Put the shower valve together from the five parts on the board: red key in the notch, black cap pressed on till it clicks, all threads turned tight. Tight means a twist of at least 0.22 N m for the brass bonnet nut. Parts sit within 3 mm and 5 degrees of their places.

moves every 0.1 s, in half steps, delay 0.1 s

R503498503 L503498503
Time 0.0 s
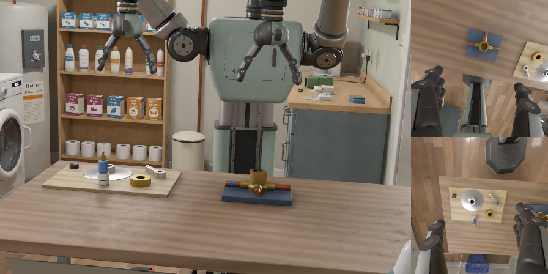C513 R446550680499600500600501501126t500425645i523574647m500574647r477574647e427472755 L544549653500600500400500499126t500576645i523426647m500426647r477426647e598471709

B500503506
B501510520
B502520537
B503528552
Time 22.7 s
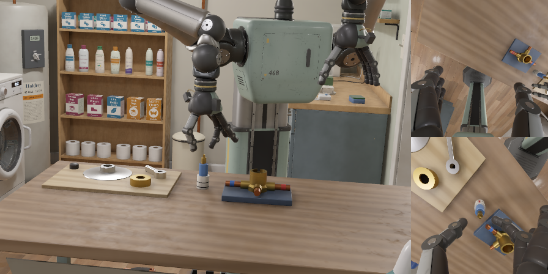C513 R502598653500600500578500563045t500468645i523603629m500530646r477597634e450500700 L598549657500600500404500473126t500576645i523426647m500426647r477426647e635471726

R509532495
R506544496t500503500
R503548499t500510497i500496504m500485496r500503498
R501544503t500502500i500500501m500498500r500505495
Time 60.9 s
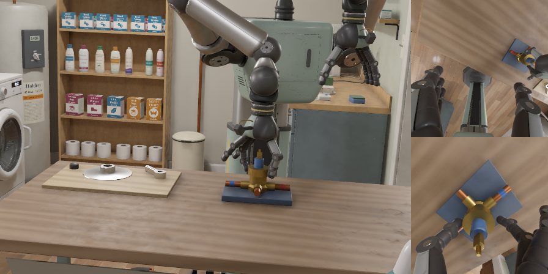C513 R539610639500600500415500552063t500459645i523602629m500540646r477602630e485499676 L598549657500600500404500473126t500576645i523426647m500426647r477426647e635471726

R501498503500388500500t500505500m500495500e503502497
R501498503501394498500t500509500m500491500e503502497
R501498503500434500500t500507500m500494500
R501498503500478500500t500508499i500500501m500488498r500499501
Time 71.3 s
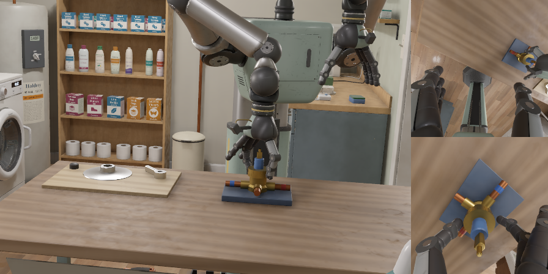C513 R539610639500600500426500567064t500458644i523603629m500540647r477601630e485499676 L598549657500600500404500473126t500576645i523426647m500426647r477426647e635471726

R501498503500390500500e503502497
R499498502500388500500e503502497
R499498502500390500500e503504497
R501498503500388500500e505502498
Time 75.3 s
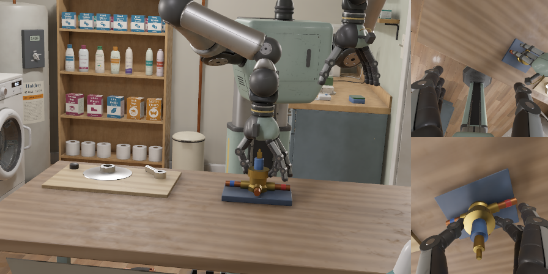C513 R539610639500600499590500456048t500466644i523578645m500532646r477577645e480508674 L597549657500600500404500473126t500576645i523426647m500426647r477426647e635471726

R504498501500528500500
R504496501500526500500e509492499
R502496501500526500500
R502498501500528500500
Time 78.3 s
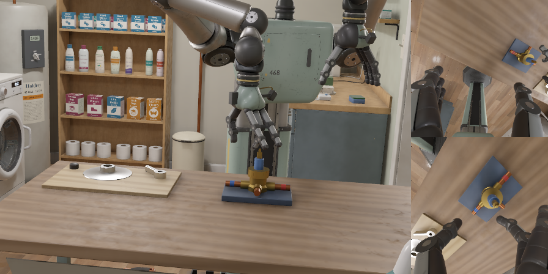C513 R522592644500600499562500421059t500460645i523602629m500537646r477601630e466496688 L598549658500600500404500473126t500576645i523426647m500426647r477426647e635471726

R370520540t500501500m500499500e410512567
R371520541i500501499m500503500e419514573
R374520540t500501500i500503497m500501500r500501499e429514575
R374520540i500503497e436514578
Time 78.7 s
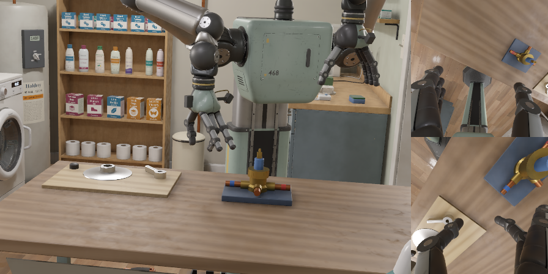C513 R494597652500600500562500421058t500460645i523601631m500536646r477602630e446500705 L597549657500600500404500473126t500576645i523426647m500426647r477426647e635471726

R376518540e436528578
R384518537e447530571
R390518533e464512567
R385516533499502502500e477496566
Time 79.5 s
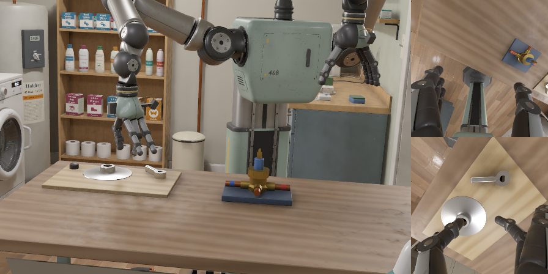C513 R442606667500600500561500421058t500461645i523600631m500536646r477603629e433501735 L598549658500600500404500473126t500576645i523426647m500426647r477426647e635471726

R445526519
R475520509
R493510506
R501500503500500500500
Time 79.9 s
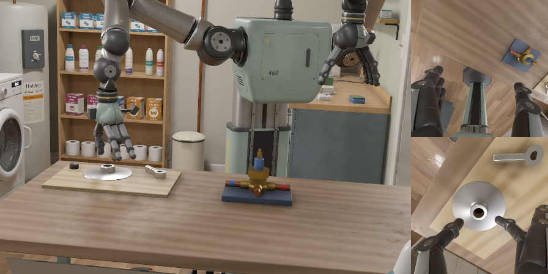C513 R434610670500600500561500421058t500461645i523600631m500536646r477603629e432501736 L597549657500600500404500473126t500576645i523426647m500426647r477426647e635471726

hold
Ri500502498
R502510505t500503500m500498500
R502528505t500505499m500492499r500499501
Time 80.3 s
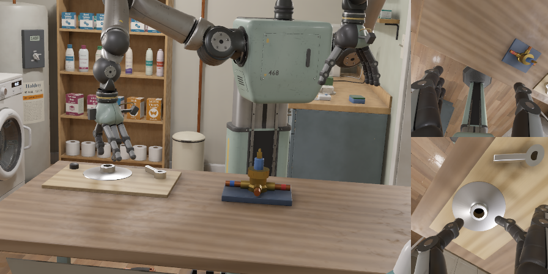C513 R434610670500600500561500421058t500461645i523600632m500536646r477603629e432501736 L598549657500600500404500473126t500576645i523426647m500426647r477426647e635471726

R502538505t500501500m500499500r500501500
R501536503t500503500m500497500
R501526503t500506501m500496501
Rt500509501m500492501
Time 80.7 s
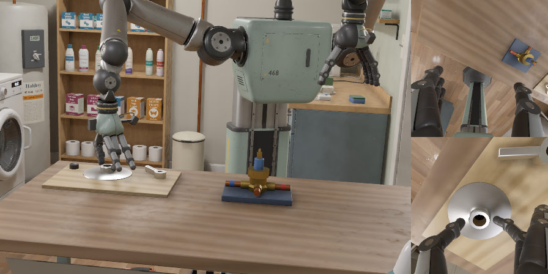C513 R434619670500600500561500421049t500465645i523600632m500532646r477602629e431506734 L597549657500600500404500473126t500576645i523426647m500426647r477426647e635471726

Rt500511500m500490500
Rt500512497i500502499m500482495r500499501
Rt500522492i500499501m500467486r500496503
R501498503t500526489i500495504m500460480r500493506
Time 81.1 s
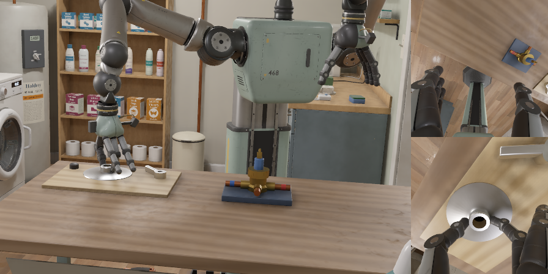C513 R434619670500600500561500421035t500473645i523600632m500525646r477601631e431506734 L598549657500600500404500473126t500576645i523426647m500426647r477426647e635471726

Rt500525490i500494505m500462481r500493505
Rt500526490i500493505m500461481r500494505
Rt500525490i500494505r500493505
R506484500500498500500i500494504m500462482r500493504
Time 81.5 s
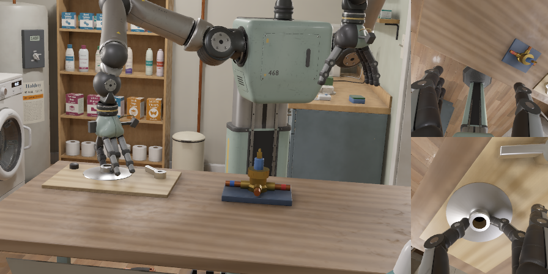C513 R434619670500600500561500421034t500473644i523593637m500525646r477594637e431506734 L598549657500600500404500473126t500576645i523426647m500426647r477426647e635471726

R513464499500496500500i500494504r500495503
R540452492499490502500t500525491r500495503
R577452481499484502500i500496502r500493504
R606456474500480500500r500494503
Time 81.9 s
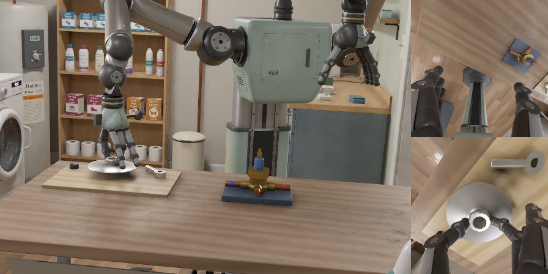C513 R443611668499600500567500426034t500473644i523586642m500525646r477585642e432504734 L597549658500600500404500473126t500576645i523426647m500426647r477426647e635471726

R616458469500478500500t500524491i500498501
R614460468500478500500i500496502r500497501e509522439
R607460470502480501500r500497501e521502433
R609458471500480500500e547456431
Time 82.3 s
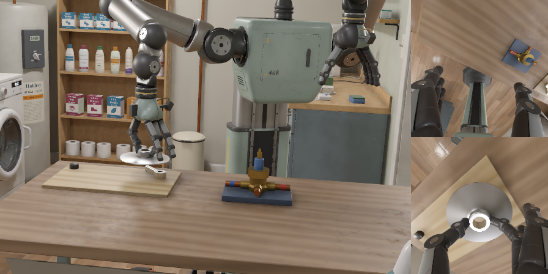C513 R464604661499600500577501436034t500473644i523583643m500525646r477580644e432507726 L598549657500600500404500473126t500576645i523426647m500426647r477426647e635471726

R614456468498478499500i500497501r500498501e569426431
R621452467499476497500
R621454467501476498500
R619456466501476498500i500498501e582454436
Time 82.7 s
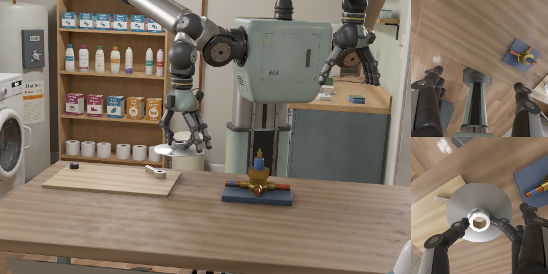C513 R489596654499600500586501449034t500473644i523579644m500525646r477578645e445495711 L598549657500600500404500473126t500576645i523426647m500426647r477426647e635471726

R620454464499476497500e584460441
R620454464498478499500e586464446
R621454467498478499500e582486442
R620456469499478497500e572508440
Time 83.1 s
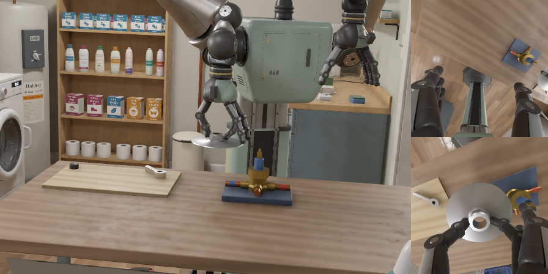C513 R518586645499600500594501467034t500473644i523578645m500525646r477578645e468485695 L598549657500600500404500473126t500576645i523426647m500426647r477426647e635471726

R612458470499478497500e575504448
R594474475498480499500e570506455
R567502484498484499500e550518462
R535530493500488500500
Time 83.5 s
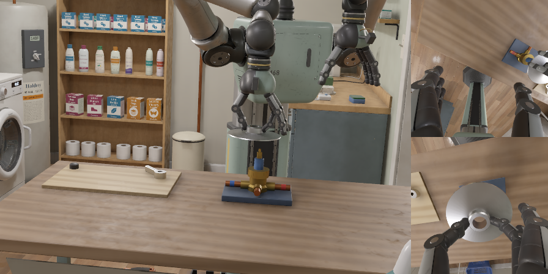C513 R538582639499600500598501481034t500473644i523578645m500525646r477578645e481488685 L598549657500600500404500473126t500576645i523426647m500426647r477426647e635471726

R514548497500490500500
R502552501499490497500
R499546502499492497500
R499532502500496500500
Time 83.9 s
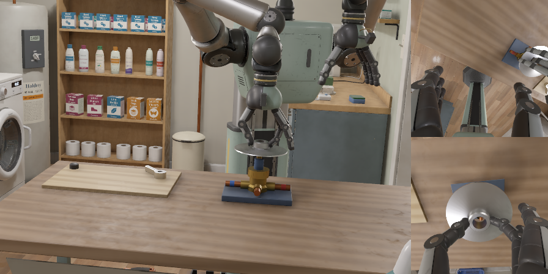C513 R539593639500600500599500488034t500473644i523578645m500525646r477578645e483492681 L597549657500600500404500473126t500576645i523426647m500426647r477426647e635471726

R501514503
hold
R500496504498500499500
R500496504
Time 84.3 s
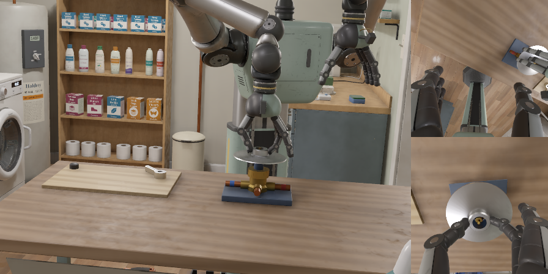C513 R539595639500600500599500488034t500473644i523578645m500525646r477578645e483493680 L598549657500600500404500473126t500576645i523426647m500426647r477426647e635471726

R501496503
hold
R500496500501500496500
R499498502
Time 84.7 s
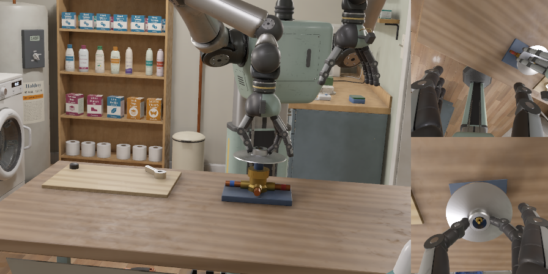C513 R539595639500600500599500489034t500473644i523578645m500525646r477578645e483493680 L598549657500600500404500473126t500576645i523426647m500426647r477426647e635471726

R499504502
R501508503
R501508503
R501508503
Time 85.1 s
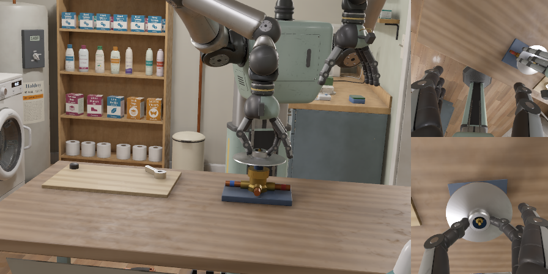C513 R539597638502600501599498488034t500473644i523578645m500525646r477578645e482494680 L598549657500600500404500473126t500576645i523426647m500426647r477426647e635471726

R501508503
R501508503
R500508504
R500508504
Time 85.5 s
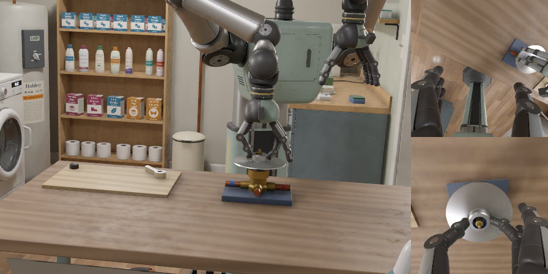C513 R539600638502600501599498488034t500473644i523578645m500525646r477578645e482496679 L598549657500600500404500473126t500576645i523426647m500426647r477426647e635471726

R501508503
R501508503
R501508503
R501508503
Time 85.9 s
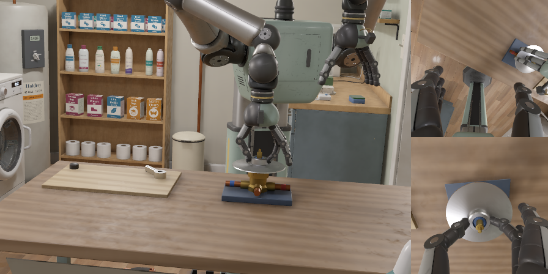C513 R539602639502600501599498488034t500473644i523578645m500525646r477578645e482497678 L598549657500600500404500473126t500576645i523426647m500426647r477426647e635471726

R501508503
R501508503
R501508503
R501496503
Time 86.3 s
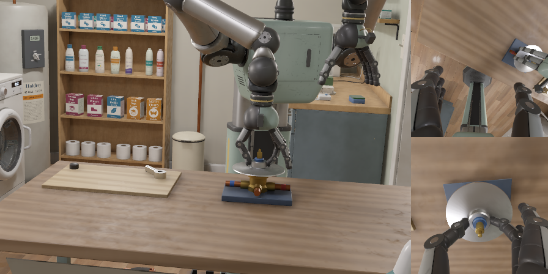C513 R539604638502600500599498488034t500473644i523578645m500525646r477578645e482497678 L598549657500600500404500473126t500576645i523426647m500426647r477426647e635471726

R501496503
hold
hold
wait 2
Rt500520493m500469487
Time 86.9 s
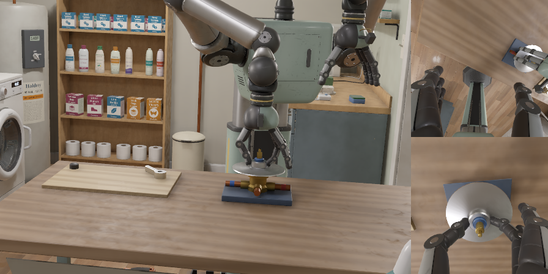C513 R539603638502600501599498488035t500473644i523578645m500526647r477578645e482497678 L598549657500600500404500473126t500576645i523426647m500426647r477426647e635471726

Rt500508498m500487497
Rt500499500m500500501
Rm500501500
hold
R501496503t500499500m500500499
R501488503t500498500m500502500
R503476503500498500500t500493500i500507496m500506500r500507497
R503456503500492500500t500493500i500514492m500507500r500514492
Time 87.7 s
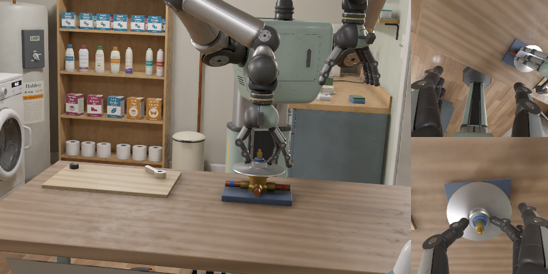C513 R539601638502600501599498489042t500469645i523579645m500529647r477579645e482496679 L598549657500600500404500473126t500576645i523426647m500426647r477426647e635471726

R498436506500488500500t500495500i500519488m500505500r500517490
R478426513499482502500i500516490m500502500r500515489
R454432522499476502500t500502500i500513491m500498500r500513490
R422474538500474500500t500505500m500494500
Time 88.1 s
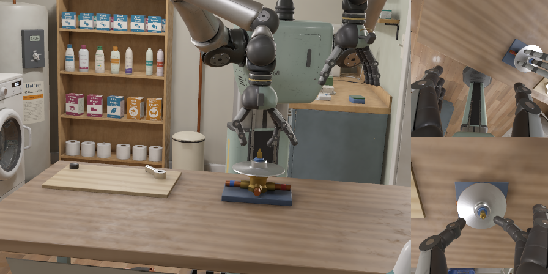C513 R534587640501600500600499503051t500465644i523600632m500534647r477598633e477489686 L598549657500600500404500473126t500576645i523426647m500426647r477426647e635471726

R395520546500472500500t500509500m500491500
R383542550502470501500e401538542
R382544552501470503500t500508499i500500499m500488497r500499501
R385544550499470502500t500500501i500502498m500499500r500501500
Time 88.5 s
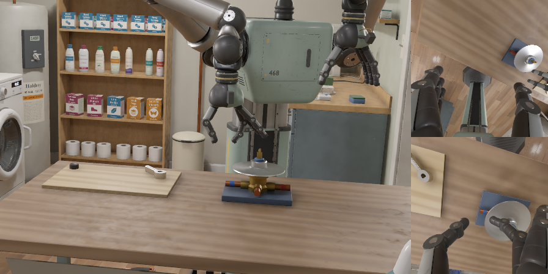C513 R509594651501600501597499524033t500473644i523600631m500524646r477602629e456495697 L597549657500600500404500473126t500576645i523426647m500426647r477426647e635471726

R385544550499470502500t500502501i500502498m500498501e415544567
R386544553499472502500t500503500m500496500r500499500e427534574
R392540549499472502500t500501500m500500501r500499500e433542574
R403536543499474502500t500503499m500497499r500501499e444544568
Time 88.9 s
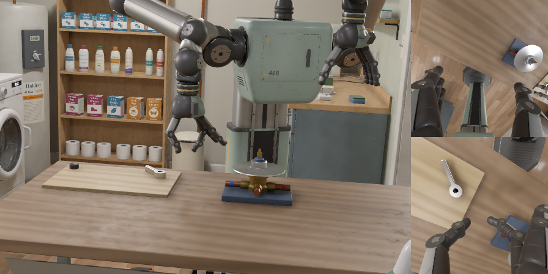C513 R485603661501600500589499545028t500475645i523600632m500520646r477599632e438506713 L598549658500600500404500473126t500576645i523426647m500426647r477426647e635471726

R415532539499478502500t500502500i500504496m500501500r500504496e465522561
R429528532499482502500m500501500r500504496e481502548
R452530524499488502500
R472528515501494503500r500502498
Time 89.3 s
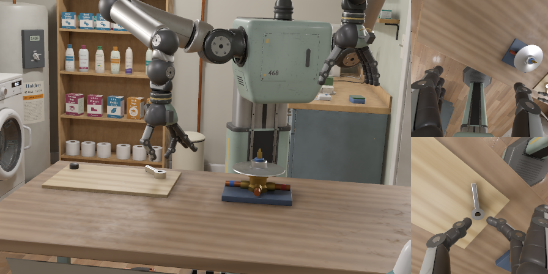C513 R470611668501600500582499557027t500477645i523600632m500521646r477599632e432509725 L598549657500600500404500473126t500576645i523426647m500426647r477426647e635471726

R489514506
Rr500502498
R501498503
hold
